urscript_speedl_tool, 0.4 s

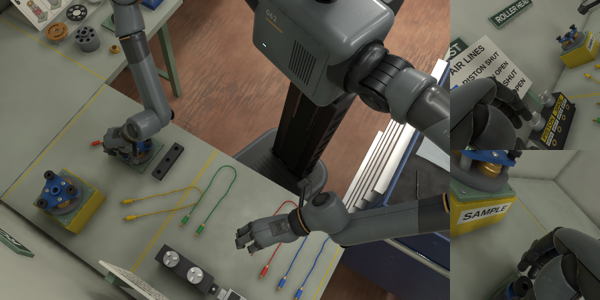R -339 1078 462, 0 100 0, -98 0 20, 35, tips 17 21 123, 26 72 125, 6 73 125, -13 40 66. L 57 952 167, -34 93 -16, 90 37 22, 36, tips 17 -21 124, 26 -73 125, 6 -73 125, -13 -40 67. Camera 2023, -1 92 40, 100 1 0

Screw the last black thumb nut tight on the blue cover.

speedl(in_tool([-0.001, -0.003, 0.003, 0.01, 0.00, -1.98]), a=5) # right
rq_move(161) # right
set_thumb([0.000, 0.000, 0.000]) # right
set_index([0.000, 0.000, 0.000]) # right
set_middle([0.000, 0.000, 0.000]) # right
set_ring([0.000, 0.000, 0.000]) # right
speedl(in_tool([0.001, -0.001, 0.000, 0.00, 0.00, 0.00]), a=5) # left
rq_move(162) # left
set_thumb([0.000, 0.000, 0.000]) # left
set_index([0.000, 0.000, 0.000]) # left
set_middle([0.000, 0.000, 0.000]) # left
set_ring([0.000, 0.000, 0.000]) # left
